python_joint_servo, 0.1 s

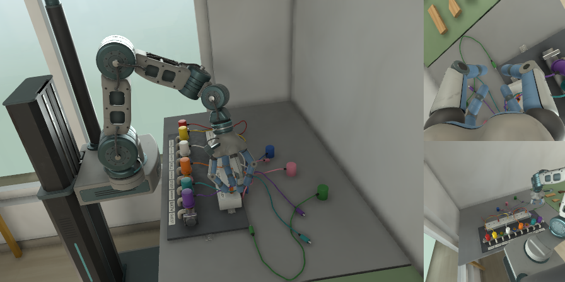R joints 80 -83 5 123 30 44 -119, 412 -275 158, 9 -35 -93, -15 92 -36, 46, tips 0 -33 157, 33 0 157, 0 33 157, -32 0 157. Torso joints 582. Base. Camera 291 -1046 782, 7 85 -52, 98 -14 -10
arm.servo_j([1.392, -1.452, 0.080, 2.148, 0.522, 0.772, -2.074])
arm.gripper.move(0.046)
arm.move_thumb(0.000, -0.033, 0.157)
arm.move_index(0.033, 0.000, 0.157)
arm.move_middle(0.000, 0.033, 0.157)
arm.move_ring(-0.032, 0.000, 0.157)
torso.move(0.582)
base.move(0.000, 0.000, 0.000)

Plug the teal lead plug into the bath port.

arm.servo_j([1.274, -1.382, 0.230, 2.062, 0.687, 0.635, -2.504])
